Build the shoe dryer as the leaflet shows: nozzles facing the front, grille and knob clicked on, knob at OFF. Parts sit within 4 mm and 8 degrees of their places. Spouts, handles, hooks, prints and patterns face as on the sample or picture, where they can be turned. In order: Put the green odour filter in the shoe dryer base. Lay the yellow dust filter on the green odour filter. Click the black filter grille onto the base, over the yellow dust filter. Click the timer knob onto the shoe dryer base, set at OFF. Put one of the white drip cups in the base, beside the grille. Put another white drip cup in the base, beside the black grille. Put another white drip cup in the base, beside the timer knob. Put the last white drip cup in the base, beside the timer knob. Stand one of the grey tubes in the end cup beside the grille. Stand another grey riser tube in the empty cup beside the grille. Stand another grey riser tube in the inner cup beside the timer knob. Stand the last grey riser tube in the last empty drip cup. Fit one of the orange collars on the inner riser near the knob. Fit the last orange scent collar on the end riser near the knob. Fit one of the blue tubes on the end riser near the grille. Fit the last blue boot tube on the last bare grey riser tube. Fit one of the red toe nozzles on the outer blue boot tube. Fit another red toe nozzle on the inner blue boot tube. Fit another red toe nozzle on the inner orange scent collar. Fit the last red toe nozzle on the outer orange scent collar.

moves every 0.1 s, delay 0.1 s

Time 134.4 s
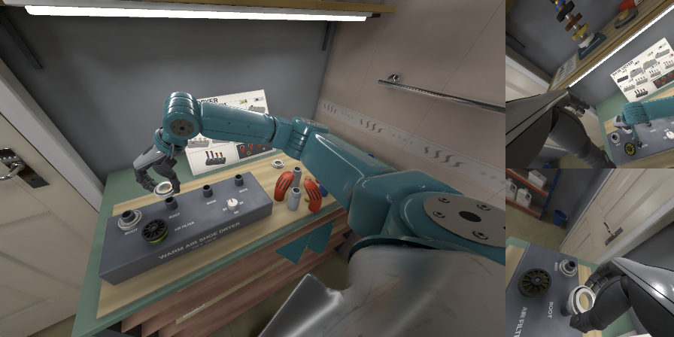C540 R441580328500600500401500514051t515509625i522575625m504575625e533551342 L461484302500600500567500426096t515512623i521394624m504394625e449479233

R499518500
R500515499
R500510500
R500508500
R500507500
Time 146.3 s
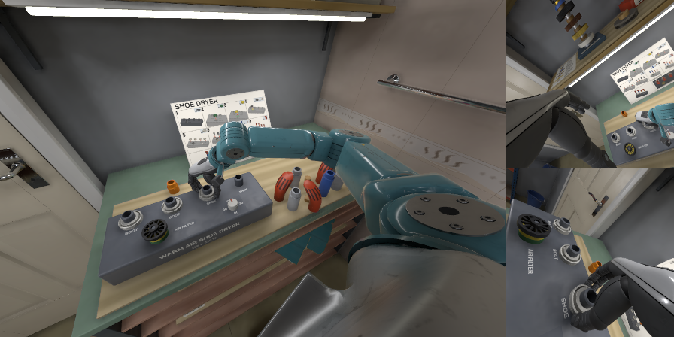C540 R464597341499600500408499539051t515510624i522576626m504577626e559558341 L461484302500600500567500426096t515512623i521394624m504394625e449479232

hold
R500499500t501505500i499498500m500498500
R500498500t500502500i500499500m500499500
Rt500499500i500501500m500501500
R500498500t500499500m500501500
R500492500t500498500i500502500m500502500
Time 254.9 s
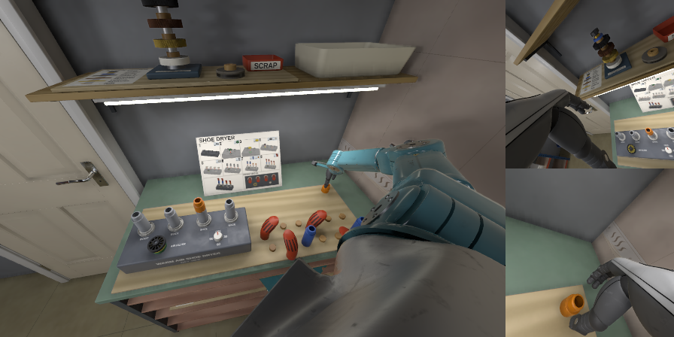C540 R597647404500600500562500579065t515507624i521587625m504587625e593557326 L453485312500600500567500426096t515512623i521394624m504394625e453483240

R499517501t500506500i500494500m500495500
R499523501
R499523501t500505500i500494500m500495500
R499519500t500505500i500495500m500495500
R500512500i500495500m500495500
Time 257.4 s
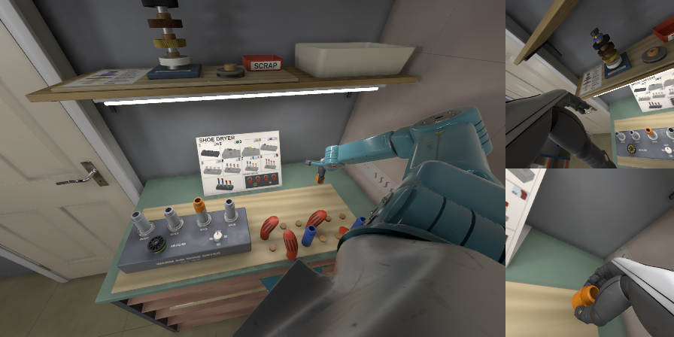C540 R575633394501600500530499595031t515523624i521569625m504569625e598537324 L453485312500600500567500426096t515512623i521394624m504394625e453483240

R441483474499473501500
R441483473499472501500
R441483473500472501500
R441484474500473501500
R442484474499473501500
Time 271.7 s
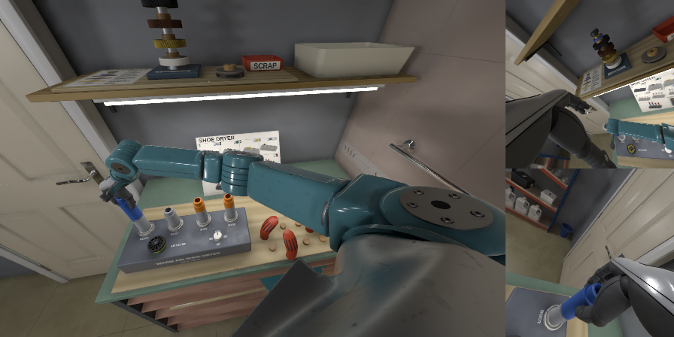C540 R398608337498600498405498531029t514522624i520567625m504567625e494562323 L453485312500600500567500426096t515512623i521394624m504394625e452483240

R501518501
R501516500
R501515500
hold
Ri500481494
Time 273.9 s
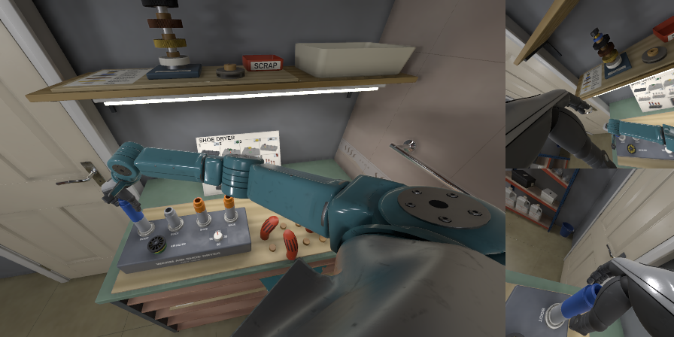C540 R399609336499600498405499531066t515506624i521587626m504587625e495563322 L453485312500600500567500426096t515512623i521394624m504394625e453483240

Re497515488
R500500500e497513488
Re496512488
Re495511487
hold
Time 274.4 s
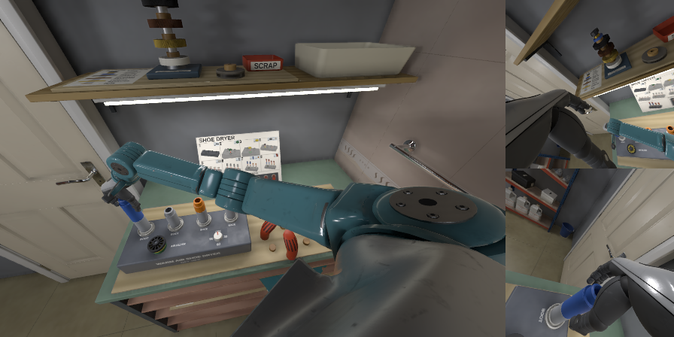C540 R399609336499600498405499531066t515506624i521587626m504587625e492572315 L453485312500600500567500426096t515512623i521394624m504394625e453483240

hold
hold
R500493500
R500484500e501492506
R500473500e501484512
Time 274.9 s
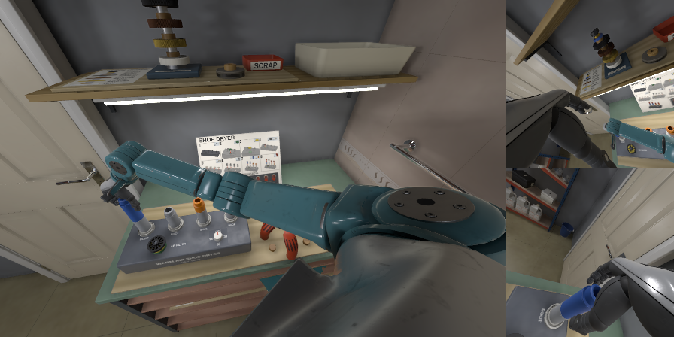C540 R399607336499600498405499531066t515506624i521587626m504587625e492572315 L453485312500600500567500426096t515512623i521394624m504394625e453483240

R501464501e500479513
R504453501e501478511
R511448500499502500500
R529458501498504500500
R548475502497506501500
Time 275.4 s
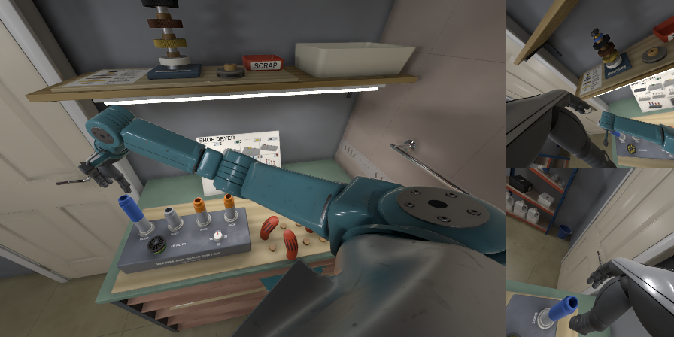C540 R403584336498600498406499533066t515506624i521587626m504587625e493562321 L453485312500600500567500426096t515512623i521394624m504394625e453483240

R559495503497508501500
R563510503496508501500
R563517503495508501500
R563519503494508502500
R563519503494508502500
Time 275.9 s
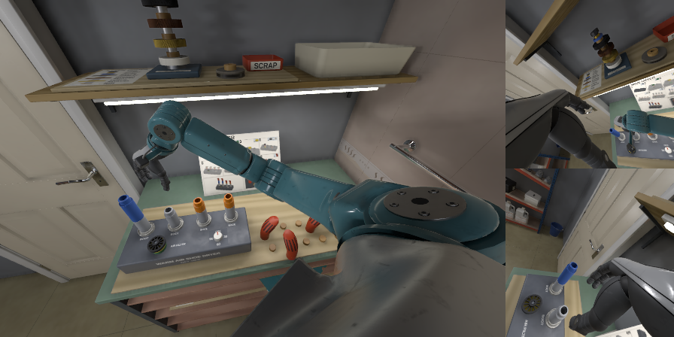C540 R437585338493599491412498547066t515506624i521587626m504587625e522579331 L453485312500600500567500426096t515512623i521394624m504394625e453483240

R564519502494508502500
R564519502495508503500
R563519502495509503500
R563518502496509503500
R563518502497508503500
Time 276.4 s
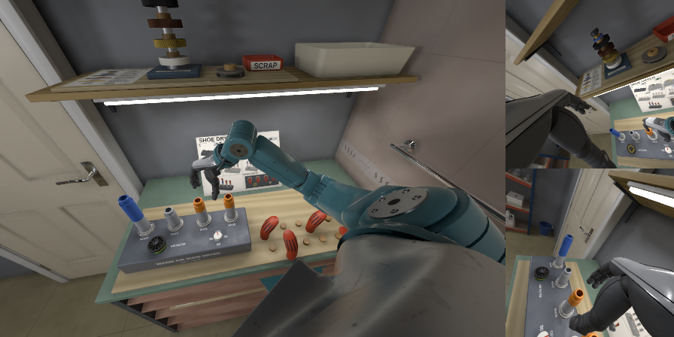C540 R471595339484597484421497561066t515506624i521587626m504587625e559588327 L453485312500600500567500426096t515512623i521394624m504394625e453483240

R561518502498508502500e571498470
R558517502499507501500e560501461
R558516501500508501500e550508448
R560517502502509501500e544509439
R562519502503509499500e539505434
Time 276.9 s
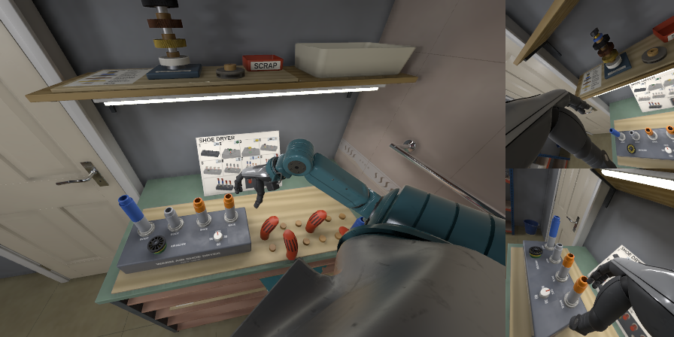C540 R503603339478597487431494572066t515506624i521587626m504587625e591590303 L453485312500600500567500426096t515512623i521394624m504394625e453483240

R563519502503509498500e531501432
R563518501504509497500e523498433
R563518501504509496500
R563518502504509494500
R563519502504509493500
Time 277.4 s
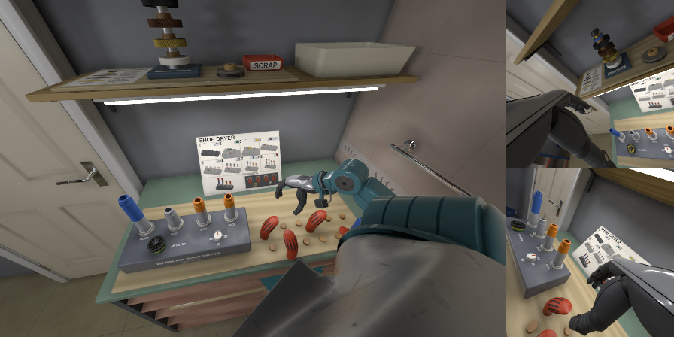C540 R533612340480598496441492581066t515506624i521587626m504587625e602589275 L453485312500600500567500426096t515512623i521394624m504394625e453483240

R562519501503508493500
R561518501501508493500e499492466
R561517502500509493500e490504473
R560517502500509494500e488508480
R560518502499508494500e495501486
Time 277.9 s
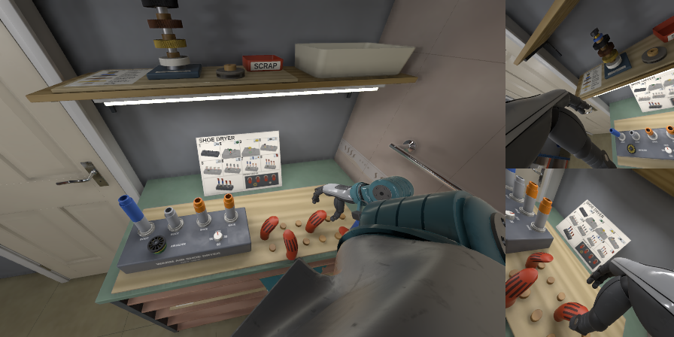C540 R567621342492600502454495589066t515506624i521587626m504587625e602585253 L453485312500600500567500426096t515512623i521394624m504394625e452483240

R560517502499508495500e501495492
R556515501499508496500e500499497
R550514501499507497500e494508501
R541512501499506498500e495507504
R533509501499505498500
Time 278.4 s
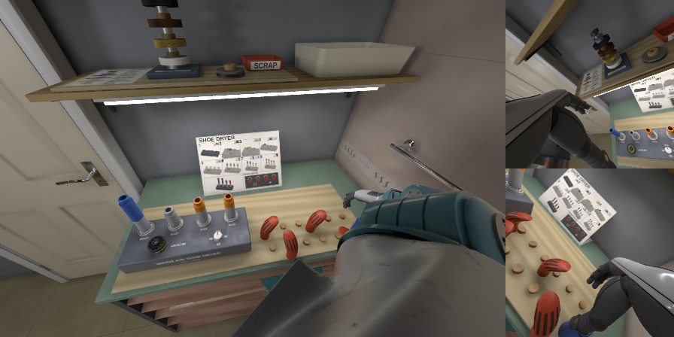C540 R598630342499600500467500594066t515506624i521587626m504587625e600587250 L453485312500600500567500426096t515512623i521394624m504394625e452483240

R524506501
R516505501500502499500
R509503501
hold
hold
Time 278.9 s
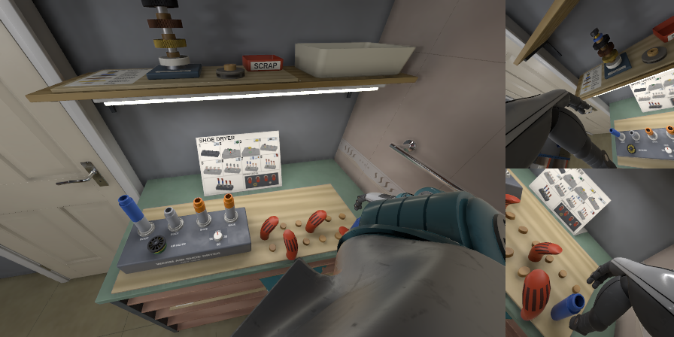C540 R606633343500600500471500596066t515506624i521587626m504587625e601587251 L453485312500600500567500426096t515512623i521394624m504394625e452483240

hold
hold
R499510500t500505500i500496500m500496500
R498521500t500506500m500495500
R499528500i500496500m500495500
R500529501t500505500i500496500m500495500
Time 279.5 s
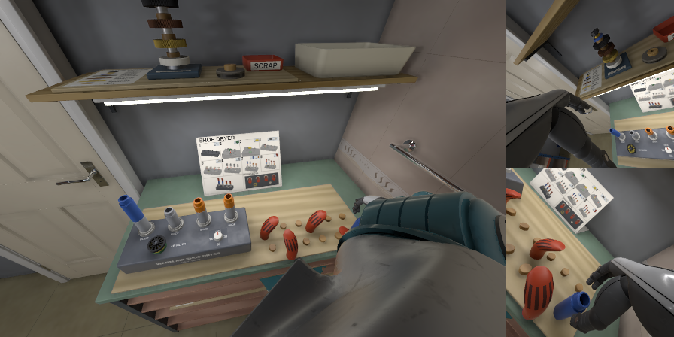C540 R606638343500600500471500596058t515511624i521584626m504584625e599588251 L453485312500600500567500426096t515512623i521394624m504394625e452483240

R499524500t500504500i500495500m500495500
R499515499t500504500m500495500
R500507500t500504500i500495500m500495500
Rt500504500i500495500m500495500
Rt500504500i500494500m500495500
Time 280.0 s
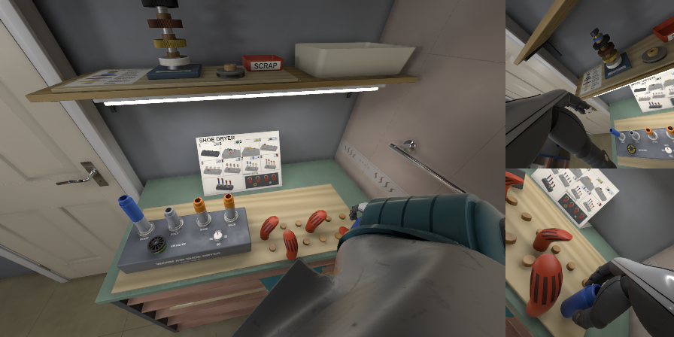C540 R606647343500600500471500596046t515516624i521577626m504576625e597591252 L453485312500600500567500426096t515512623i521394624m504394625e452483240

Rt500504500i500494500m500495500
Rt500504500i500494500m500495500
Rt500504500i501494500m500495500
Rt500504500i501494500m500495500
Rt499500500i500498500m499500500
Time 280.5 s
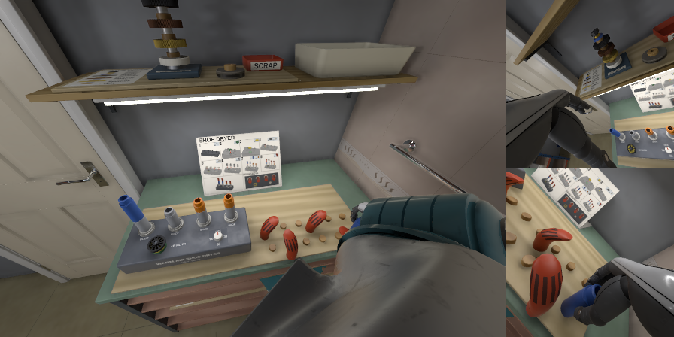C540 R606647343500600500471500596033t515521624i521568626m504569625e597591253 L453485312500600500567500426096t515512623i521394624m504394625e452483240

Rt500505499i500497499m500499499
Rt501511498i499494498m500498499
R500501500t501514497i499492497m500496498
Rm500496499
R500499500t501513498i500491498m500495499
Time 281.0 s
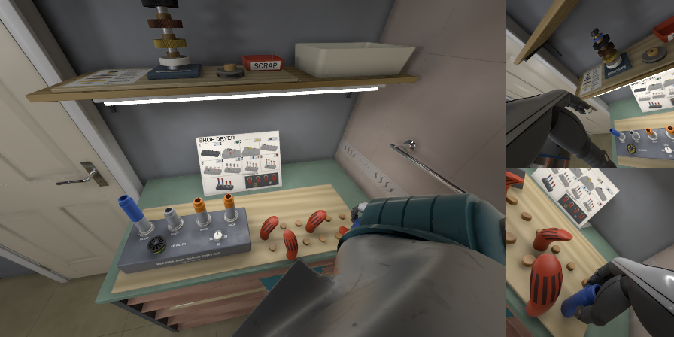C540 R606647343500600500471500596031t515522624i521568625m504569625e597592253 L453485312500600500567500426096t515512623i521394624m504394625e452483240

R500491500
R500481500
R498469500t501513497
R494459501501500501500
R483453504501499502500
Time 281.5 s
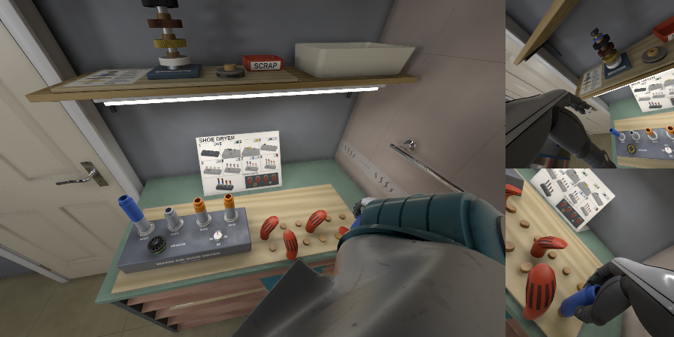C540 R605635343500600500471500596031t515522624i521567625m504569625e600588251 L453485312500600500567500426096t515512623i521394624m504394625e452483240

R470453507502498503500
R456462510502497504500
R447472511503496506500
R442480511503496508500
R440484510502496510500e493514518
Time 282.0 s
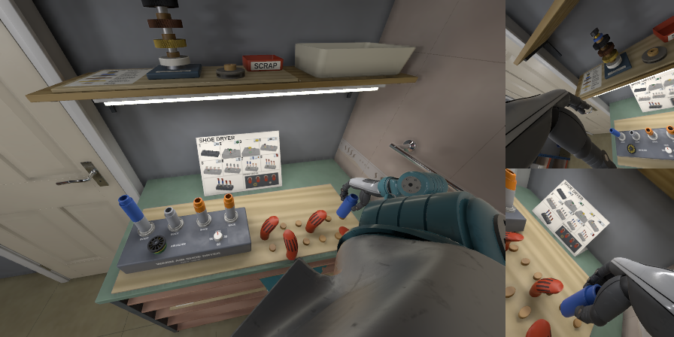C540 R581616348491599505466493594031t515522624i521567625m504569625e601587255 L453485312500600500567500426096t515512623i521394624m504394625e452483240

R439485509500495510500e493514522
R440485509499495510500
R440485507498495510500
R439484506497495510500
R439484506496495508500
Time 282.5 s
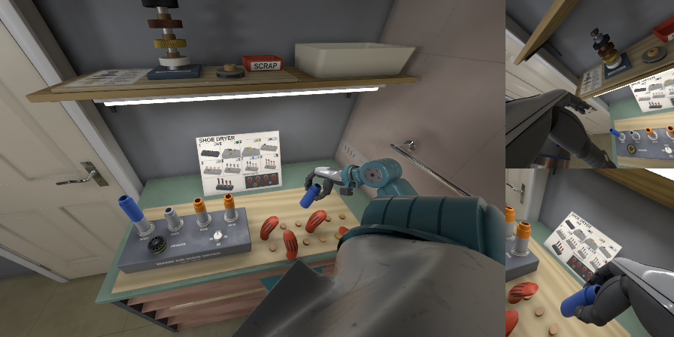C540 R550609352475597501460488591031t515522624i521567625m504569625e599592266 L453485312500600500567500426096t515512623i521394624m504394625e452483240

R439485505495495506500
R438485503494495504500
R437484502494494502500
R437483501495494500500
R437484500496495498500e473487563
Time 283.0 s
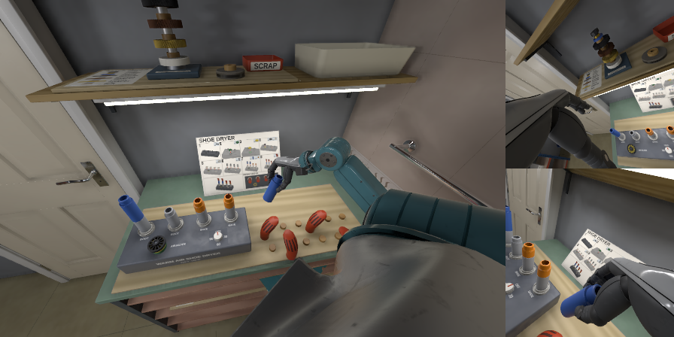C540 R513600353469594488451495587031t515522624i521567625m504569625e591591300 L453485312500600500567500426096t515512623i521394624m504394625e452483240

R439485499498495496500e465486560
R442485498499496495500e455487554
R442484496501496494500e443491546
R439484495502495493500e432494538
R437484493503495493500e426493529
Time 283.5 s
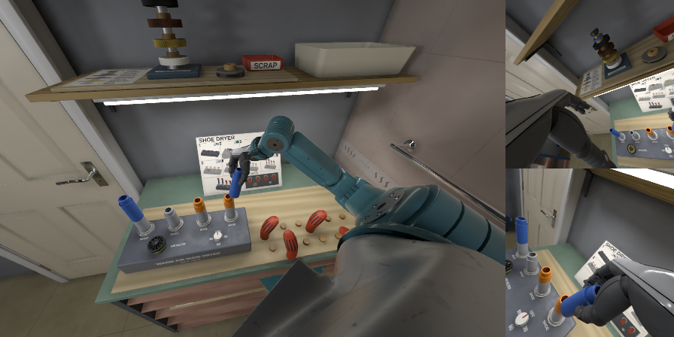C540 R485592352480597485445502583031t515522624i521567625m504569625e572586324 L453485312500600500567500426096t515512623i521394624m504394625e453483240

R436483491505495493500e424490520
R436483490506495493500t502513498i499491498
R437483488507495493500
R437484487507495494500
R438486487506496496500
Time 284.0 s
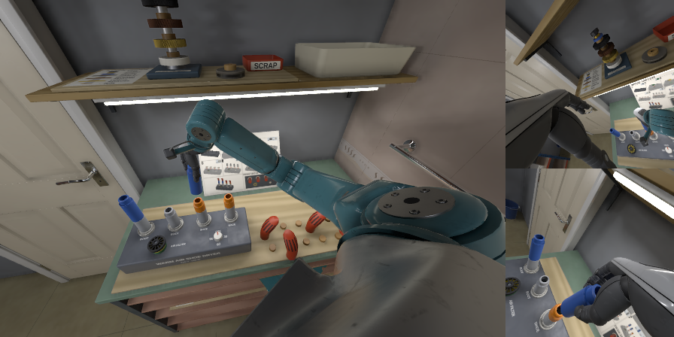C540 R448583346496600494437502578031t516522625i521567626m504568625e525577334 L453485312500600500567500426096t515512623i521394624m504394625e453483240

R444496487505496497500
R452508488503496499500
R466519492502497500500
R480526496
R491525498
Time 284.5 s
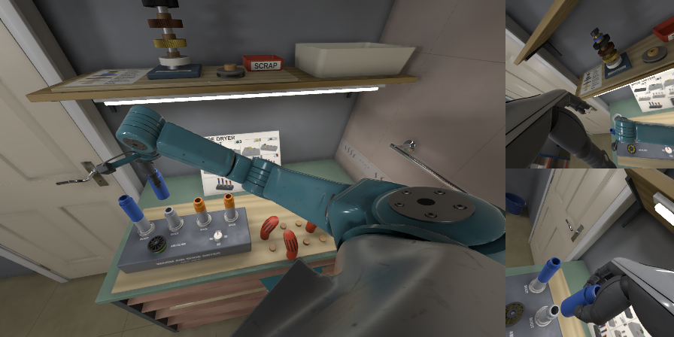C540 R427587342501600500433501575031t516522625i521567626m504568625e508572328 L453485312500600500567500426096t515512623i521394624m504394625e453483240

R497518499
R500510500
R500504500
R500501500
hold
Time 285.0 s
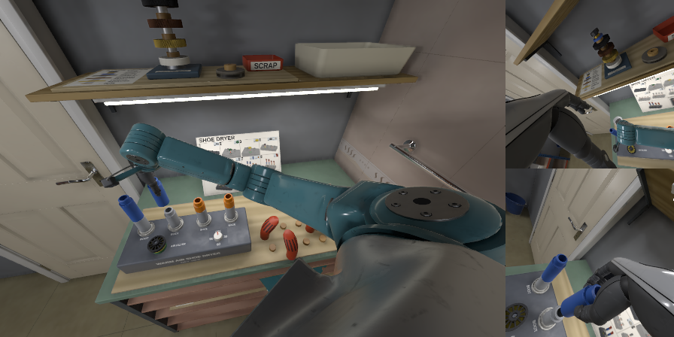C540 R425593341500600500433500575031t516522625i521567626m504568625e508576326 L453485312500600500567500426096t515512623i521394624m504394625e453483240

Rt500514497
R500505500500500499500t501523493i499485495m501493497
R500512500t502530490i499481494m501490497
R500517500500500499500i499480493
R501519500t502530490i500479493m500489497
R500516500
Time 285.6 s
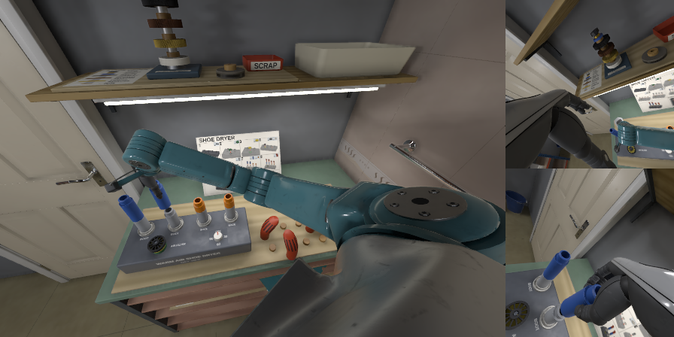C540 R425599341501600499433501575029t516523624i520567625m504568625e509578325 L453485312500600500567500426096t515512623i521394624m504394625e453483240

R500512500
R500508500
R500507500
R500507500
R500508500500500499500
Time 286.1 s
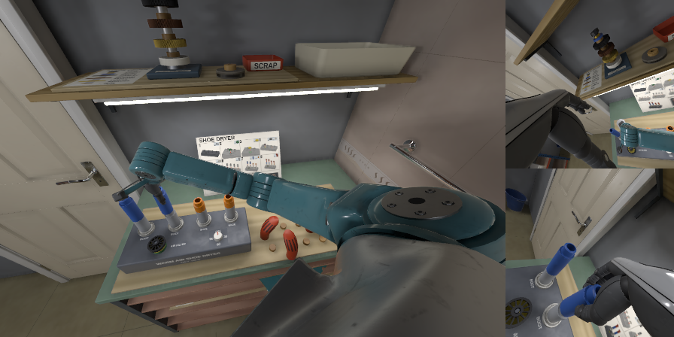C540 R425604341501600500433501574029t516523624i522567625m504568626e510580324 L453485312500600500567500426096t515512623i521394624m504394625e453483240

R501510500
R500512500
R500513500
R501515500e504503500
R501516500
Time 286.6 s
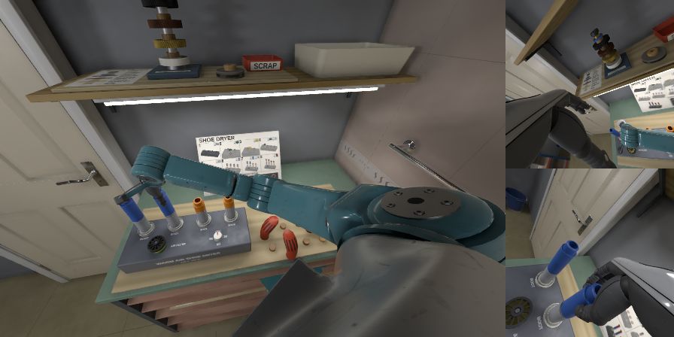C540 R424607341501600500433501574029t515523624i522566625m504568625e510581324 L453485312500600500567500426096t515512623i521394624m504394625e452483240

R501517500
R501515500
R501515500
hold
hold
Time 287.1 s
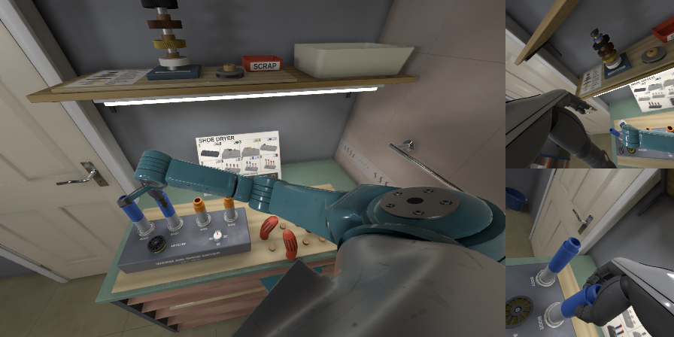C540 R424609342501600500433500575029t515522624i522565625m504567625e510582324 L453485312500600500567500426096t515512623i521394624m504394625e452483240

R501507500t503528491i498483494m501491497
R501500500t501513497i499492498m500496499
R500499500t500499500i501500500m499500500
Ri501501500m500501500
Rt500499500i500502500m500502500
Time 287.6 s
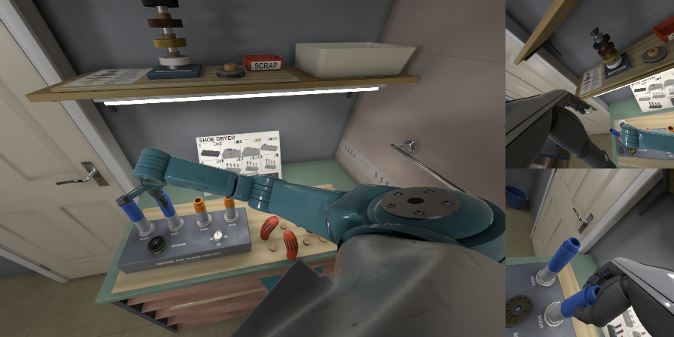C540 R425608341502600500433502575032t515520624i522566625m503568625e511581324 L453485312500600500567500426096t515512623i521394624m504394625e453483240

R500499499t500499500i500502500m500502500
R500492499t500497500i500503500m500504500
R500484500t500492500i500512500m500510500
R500472500t500488500i499516500m500514500
R501462500500499500500t500485500i499518500m500517500
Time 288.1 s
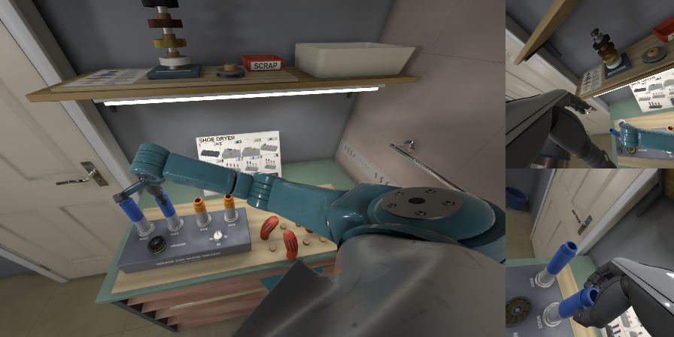C540 R425602341502600500433502574050t515513624i522578626m504578625e509579325 L453485312500600500567500426096t515512623i521394624m504394625e452483240

R506452500500494500500t500488500i499514500m500514500
R514449500500488500500
R525467500500478500500
R534490500499470500500e539502519
R539509500499466500500
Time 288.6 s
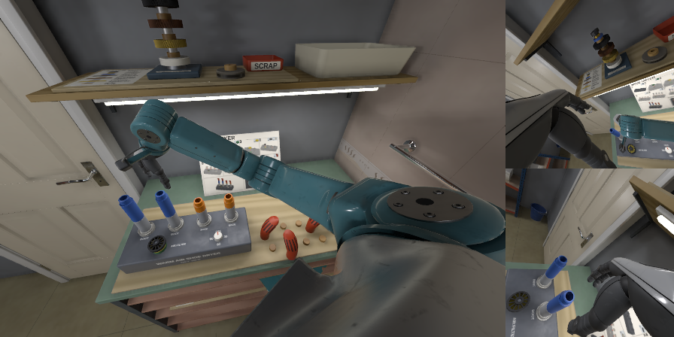C540 R433583341502600500417501556076t515501624i521592626m504592625e512572331 L453485312500600500567500426096t515512623i521394624m504394625e453483240

R539519500499465500500
R538524500499465500500
R538525500499465500500
R538525500499465500500
R538525500499466500500
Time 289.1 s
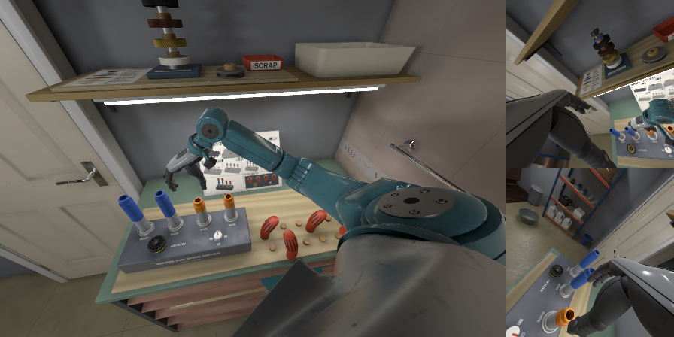C540 R455594341501600500401501488076t515501624i521592626m504592625e541578336 L453485312500600500567500426096t515512623i521394624m504394625e453483240

R538525500499466500500
R538525499499465500500
R538525499500465500500
R538525500500465500500
R538524500500465500500
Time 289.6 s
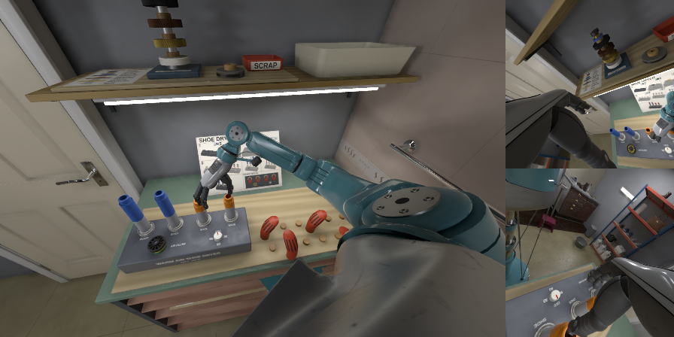C540 R476608341500600500428500430076t515501624i521592626m504592625e554579335 L453485312500600500567500426096t515512623i521394624m504394625e453483240

R538524500500465500500
R538524499500465500500
R538525499500466499500e508496501
R537524500500466499500e510488505
R536524500500466500500e511483507
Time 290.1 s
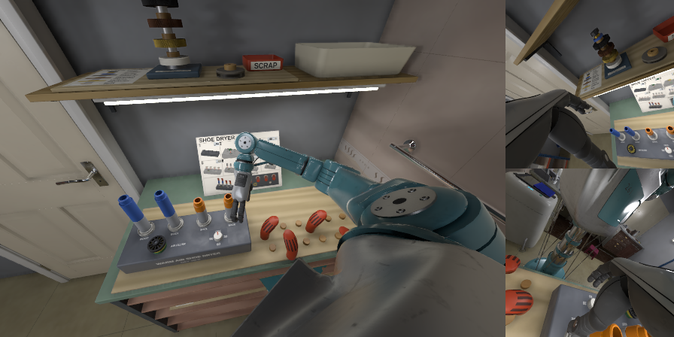C540 R495619340500600500478500402076t515501624i521592626m504592625e558578334 L453485312500600500567500426096t515512623i521394624m504394625e453483240

R534524500500469500500e510486505
R530523500500473500500e508494501
R524521500500477500500e506496500
R519520499500482500500e504496500
R512517500501489500500
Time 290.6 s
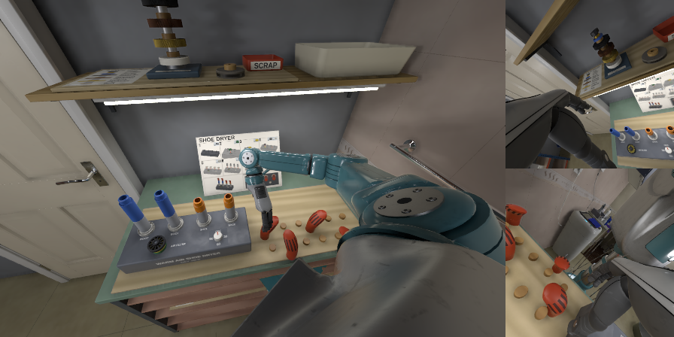C540 R512633340500600500532500405076t515501624i521592626m504592625e563572336 L453485312500600500567500426096t515512623i521394624m504394625e452483240

R506513500500494500500
R502507500500498500500
hold
hold
hold
R500508500t500505500i500496500m501495500
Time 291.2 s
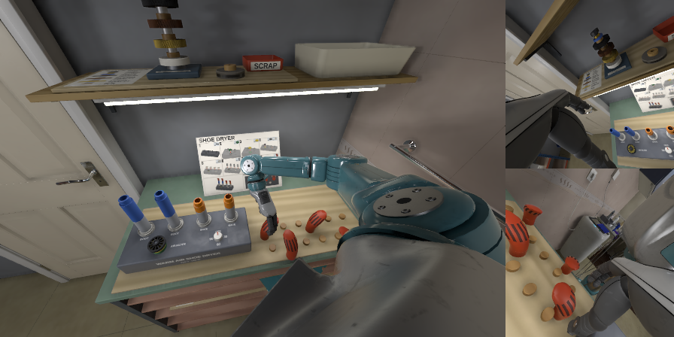C540 R513636340500600500536500407076t515501624i521592626m504592625e563573336 L453485312500600500567500426096t515512623i521394624m504394625e452483240

R500517500
R500525500t500505500i500496500m500495500
R499529501t500505500i500496500m500495500
R500530501t500504500i500496500m500495500
R500526500t500504500i500496500m500495500
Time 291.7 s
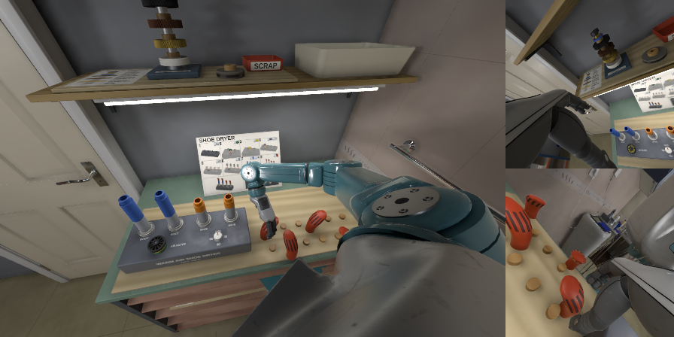C540 R513646340500600500536500407065t515507624i521587626m504586625e560577334 L453485312500600500567500426096t515512623i521394624m504394625e452483240

R500518500t500504500i500496500m500495500
R500511500t500504500i500496500m500495500
R500505500t500504500i500495500m500495500
R500502500t500504500i500495500m500495500
Rt500504500i500495500m500495500
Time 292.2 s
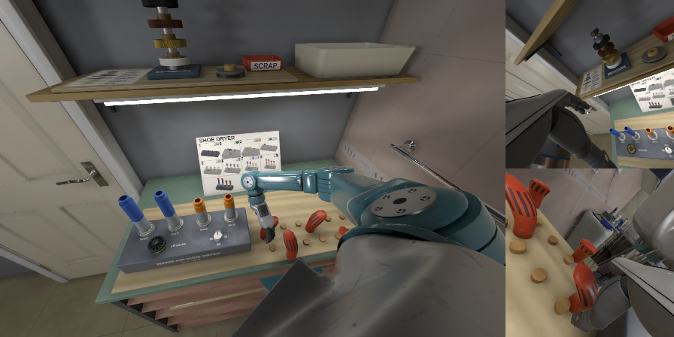C540 R513655340500600500536500407051t515513624i521580626m504578625e558581333 L453485312500600500567500426096t515512623i521394624m504394625e452483240

Rt500504500i500495500m500495500
Rt500504500i500494500m500495500
Rt500504500i500494500m500495500
Rt500504500i500494500m500495500
Rt500505500i500494500m500495500
